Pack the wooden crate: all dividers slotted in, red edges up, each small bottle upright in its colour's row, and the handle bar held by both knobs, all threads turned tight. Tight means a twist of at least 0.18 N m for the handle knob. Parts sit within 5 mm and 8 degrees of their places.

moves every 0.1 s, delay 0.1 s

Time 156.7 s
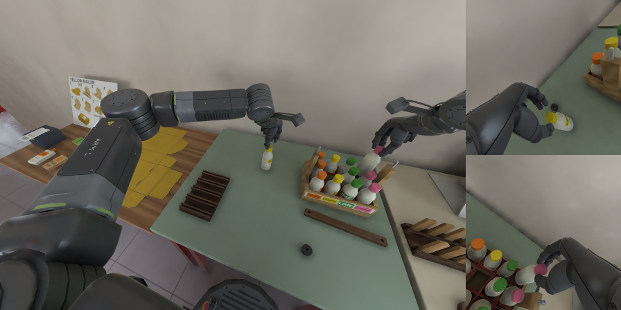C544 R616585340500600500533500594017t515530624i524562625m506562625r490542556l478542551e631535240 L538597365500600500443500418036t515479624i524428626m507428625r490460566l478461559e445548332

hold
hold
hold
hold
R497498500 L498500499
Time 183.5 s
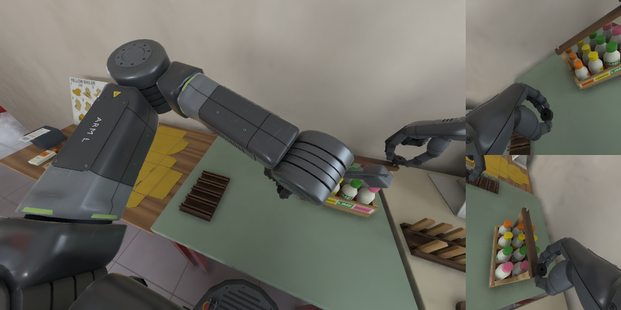C543 R618582327500600500443500582021t514528624i524564626m506564626r490543556l478542551e636547233 L535589309500600500486500401020t514472624i524436626m506437625r490457556l478459551e466526326

hold
L505492505
L512486513
L523484523
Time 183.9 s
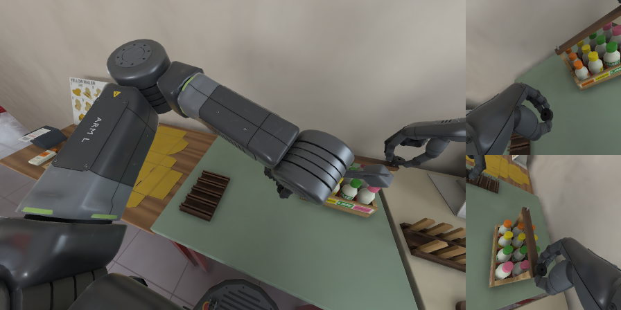C543 R618582327500600500443500582021t514528624i524564626m506564626r490543556l478542551e636547233 L536588310500600500486500401020t514472624i524436626m506437625r490457556l478459551e466526326

L531486530
L536486535t502489497m499506497
L536486537e519500495
L536486537
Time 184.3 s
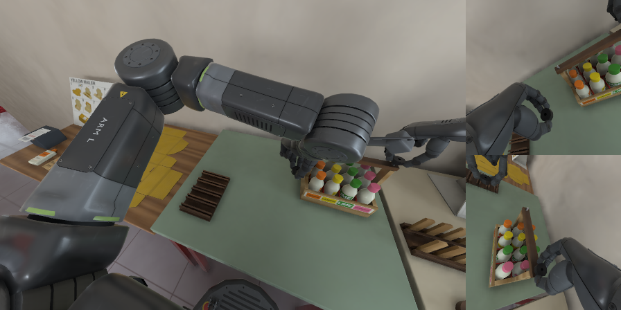C543 R618582327500600500443500582021t514528624i524564626m506564626r490543556l478542551e636547233 L548582321499600500486500401020t514472624i524436626m506437625r490457556l478459551e471526325

L537485536
Rt502511497m500495498 L537486535
L534490534
L524501524
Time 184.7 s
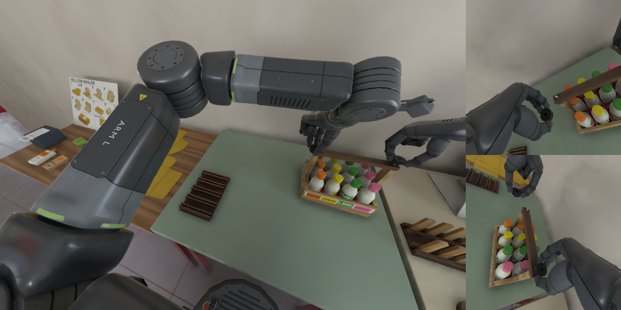C544 R618582327500600500443500582020t514528624i524564626m506564626r490543556l478542551e635547233 L565576338499600500486499401020t515472624i524436626m505437625r490457556l478459551e484528321

L513511514501500500500e515519500
L504510505
L500504501
hold
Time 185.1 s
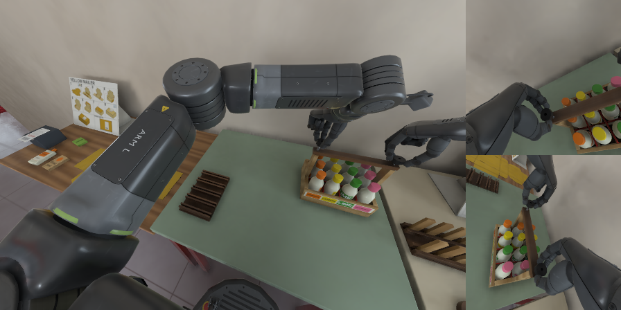C544 R618581327500600500443500582020t515528624i524564626m506564625r490543556l478542551e635547233 L570579343498600500486499401020t515472624i524436626m505437625r490457556l478459551e487533321

hold
Lt500489498i500506498m500505499
hold
L498499500
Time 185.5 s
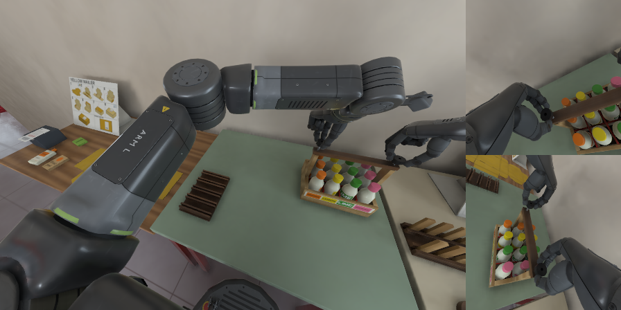C544 R618581327500600500443500582020t515528624i524564626m506564625r490543556l478542551e635547233 L571579344499600500486500401020t514472624i524436626m505437625r490457556l478459551e487533321

hold
hold
hold
L498500499
L499502499
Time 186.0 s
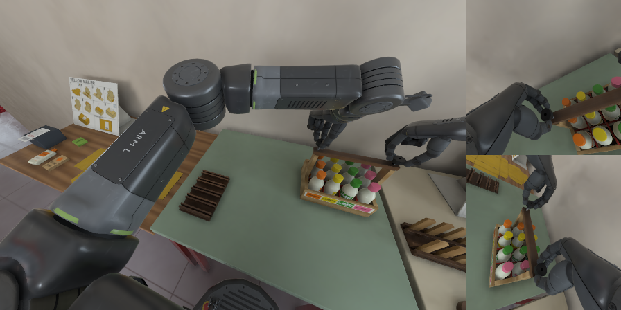C544 R618581327500600500443500582020t515528624i524564626m506564625r490543556l478542551e635547233 L570579344499600500486500401020t514472624i525436625m505437626r490457556l478459551e487533321

L499503500
L499503500
L498503499
L498503499
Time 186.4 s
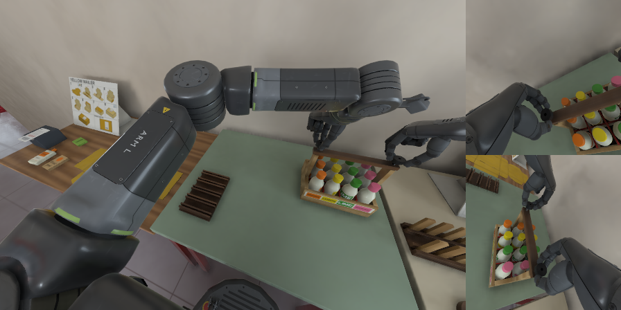C544 R618581327500600500443500582020t515528624i524564626m506564625r490543556l478542551e635547233 L571580344499600500486500401020t514472624i525436625m505437626r490457556l478459551e487533321

L498503499
Rt503510497i499493497 L499501499499500500500
L499499499
hold
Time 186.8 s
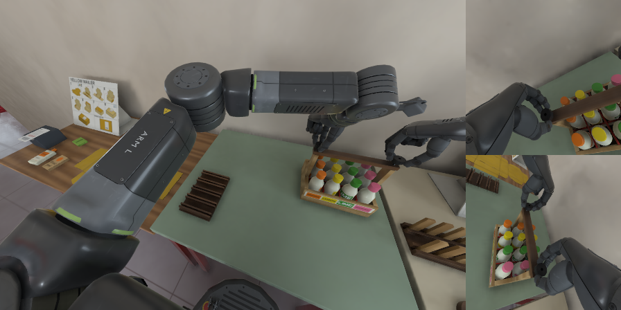C544 R618581327500600500443500582021t515528624i524563625m506564625r490543556l478542551e635547233 L570581344499600499486499401020t514472624i525436625m505437626r490457556l478459551e487534321

hold
hold
R499500499t500509498i499495499m500497499 L499500499501500499500t502490497i498504499m501504498
R499501499500503499500t500508498 L499501499501503498500t502491498
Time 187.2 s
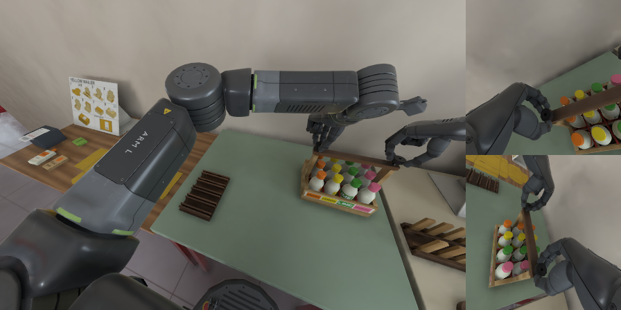C544 R618581327500600500443500582021t516528624i524563625m506564625r490543556l478542551e635547233 L571581344499600499486499401020t514472624i525436625m505437626r490457556l478459551e487534321

R499500499500519499500t500507499 L499501499500518499500t502492498i499503499
R498499499500536500500i500495499r500500501e503493482 L499500499499535499500t502493498m500503498
R499498499501544500500t501506499i500496499r500499501 L499499499500544499500m500503499r500500501
R499498499501546500500l501500501 L499499499500546499500t501494499r500501501l500500501
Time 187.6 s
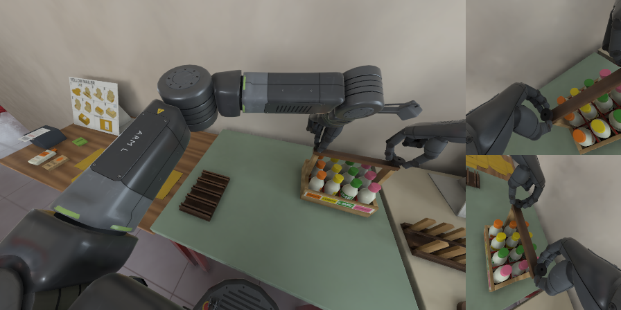C544 R618582327500600499466501594021t515528624i524564625m506564625r490543556l478542551e636546229 L571582344500600499463499407021t514472624i524436625m506437625r490457556l478459551e481536325

R499498499500547500500r500499501e497487501 L499499499500547500500r500501501e476515510
R499498499500547500500 L499499498500547499500
R499498499500548499500t502505499m499497499r500500501l500499501 L499499498500548499500r500500501l501500501
R498498499500549499500e489484528 L499499499500549499500
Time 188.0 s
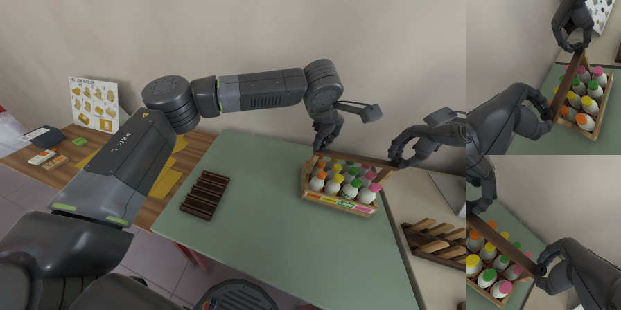C544 R618582326500600500538500592021t515528624i524564625m506564625r490542557l479542552e635539230 L571582343500600499410500457021t514472624i524435625m506436625r490458557l478459552e470545330

R498498500500549500500 L499499499500549500500
R499498500500548500500 L499499498501548500500l500501501
R499498499500548500500r500500501e480489540 L499499498500548499500t500494499
R498498499500546500500t502505499i499497499m500499500 L498499499500547500500t500495499i500503500m500503499
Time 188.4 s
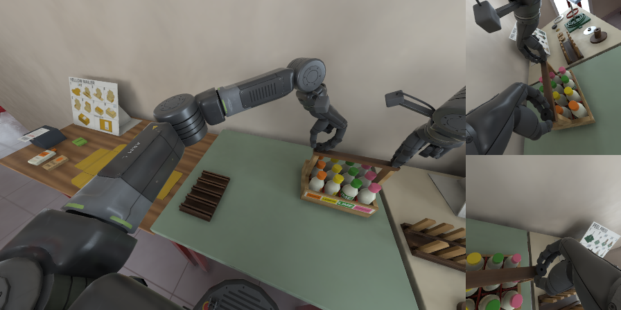C544 R618582326500600500584500554021t515527624i524563625m506564625r490542558l478541553e631536240 L571582344499600500401499516021t515472624i524436625m506437625r490458558l479459553e476551329

R498498499500521499500t501502500i500499500 L498499498500521500500t500497500i500501500m500501500e520495492
R499498499499485500500t501500500i500501500m500501500r500500499e505500490 L498499498501485500500t500501500i500500499m500499500l500499500e481491506
R499498499500461500500t500499500m500501500 L497499499501461500500i500498500m500498500
R498498499500454500500t499499500i500502500m500502500 L497499499500454500500t501501500i500497500m500498500
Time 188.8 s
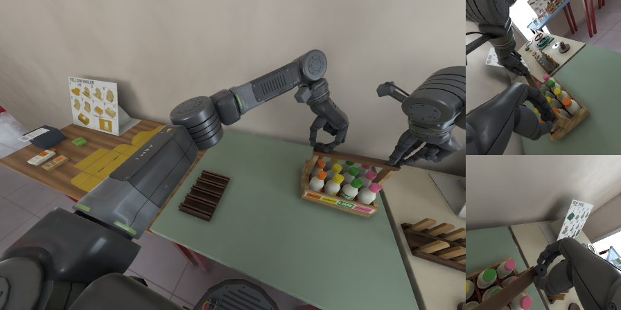C544 R618582326500600500593500536023t516525625i524564625m505564625r490542558l478541553e629534243 L571582343499600500407499536023t514474625i524435625m506436626r490458558l478459553e477549328

R498500499500452500500t499498500i500502500m500503500 L499499499500452500500t501502499i500497500m500498499e475478504
R499500500500452500500t500496500i500504500m500504500e514512466 L499499500501453499500t500504500i500496500m500497500
R499500500500452501500t500497500 L498499500500453499500t500503500m500497500
R498498499500453501500t500499500i500503500m500503500r500500502l500500502 L498498499500454499500m500497500r500501503l501501502
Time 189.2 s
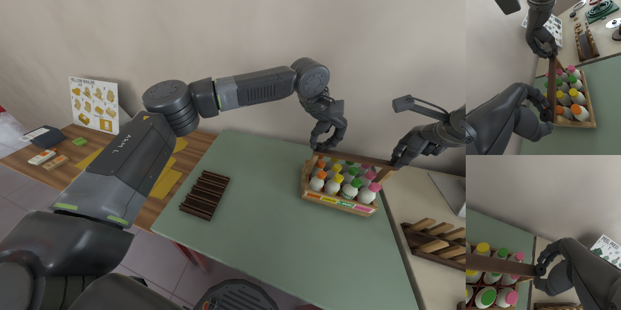C544 R618582327501600499551500586030t515523625i524568626m505568626r490542558l478541553e635539230 L571582343500600500404500470030t514477624i524431625m506432626r490458558l478459553e469539329

R498499499500453501500r500499505l500499504 L499499499500453500500r500501505l501502503e517480490
R499499500501453501500t500504500i499498500m501498500r500498508l501498507 L500499499500453500500t501497500i499501500m500502500r500502507l501502506
R499499500501453501500t500507500i499494500m501495500l501499505 L499499500500453500500t501494500i499505500m500505500
R499498500501454501500t500507500m501495500 L499497500500454500500m500505500
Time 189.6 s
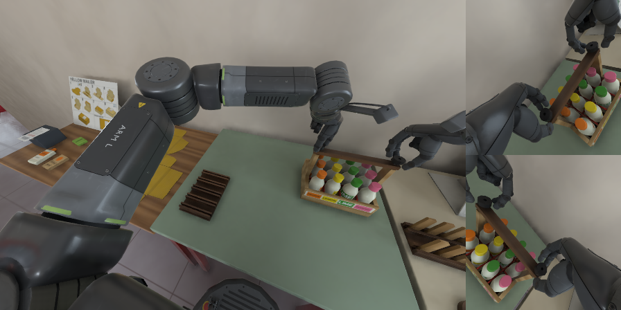C544 R618582326500600499495501600031t515523625i524569626m506569626r491541563l478539557e636543227 L571582343500600499437500423031t515477625i524430625m506430625r490459563l479461557e475532326

R498498500501465501500t500506500i500494500m500494500 L498498499500465500500t500495500i500505500m500505500e530499488
R498499500501498500500t500502499i500498499m500498499 L499499499500498500500t500500499i500505500m500505500
R498499499500530499500t500507498i499497499m500497499r500500498l500500498 L498499499500530500500t501497499i500501499m500502499
R498499499500546499500i499497499m500498499r500500497 L497499499500545500500t501492498i500501499m500502498r500499498l500500498
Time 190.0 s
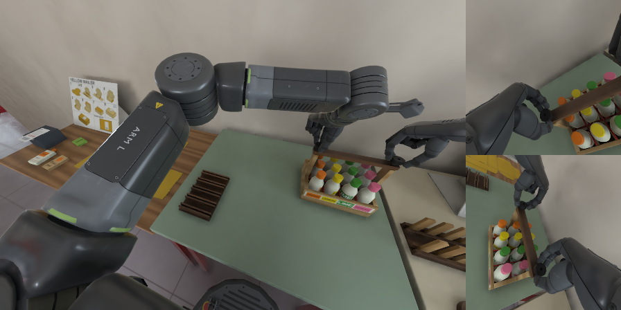C544 R618582327500600500462500592022t515528625i524565626m507565626r490540566l479539560e636546229 L571582344500600500466500406023t515474625i524436626m506436626r490460566l479461560e479532324

R498498500501547500500l500500497 L498499498500547500500r500500497
R499498500501547500500t503506498r500500497e497488504 L499499499500547500500t499494499i499504499m500502499r500500497l501500497
R499499500500547500500r500500497l501500498 L500498499500547500500t499496499m500503499r500500497
R499498500500547500500t503506499l501501498 L499498499500547499500r500500497l500500498
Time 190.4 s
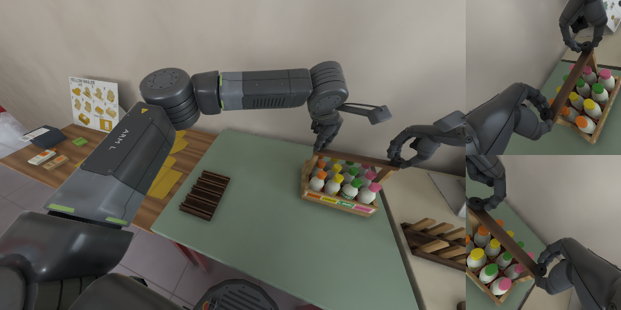C544 R618582327500600500519500598021t514528624i524565626m507565626r491540563l479539557e636543228 L571582344499600500420499440021t515471624i524435625m506435625r490460563l479461557e472538328

R498498500500546499500r499501498l500501498e489484527 L499499499500546499500t500495499l500499498
R498498500500547499500 L499499500500546500500
R499498500500547499500 L499498499500547500500i500503499r500499499l500499499
R499498500500547500500e480488539 L499499499500547499500
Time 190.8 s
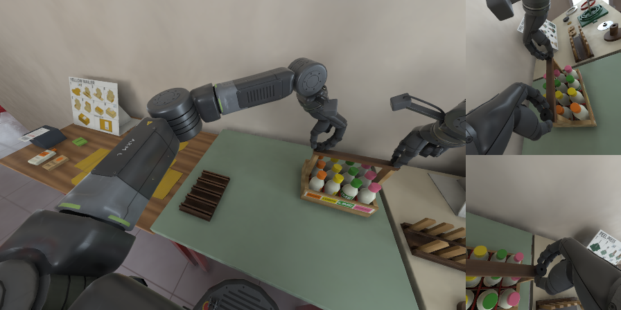C544 R618582326500600500581500559021t514528625i524565626m507565626r490541560l479540554e631536241 L571582344499600500401499510022t515472624i523435625m506436625r490460560l479460555e476550329

R499498500499544500500t502506499i500498499r500501499 L499499499500545500500t500495499i500502500l500499499e542498483
R499498499499517499500t501503500i500499500m500499500 L499499499500518500500t500498500i500501500m500501500l501500500e516491492
R499498499499482499500t501500500i500501500m500501500r500499500 L499498499501482500500t500501500i500499500m500499500r500501500l500501500e478487506
R498498499500460500500t500499500i500502500m500502500r500499501 L497498499501459500500i500498500m500498500
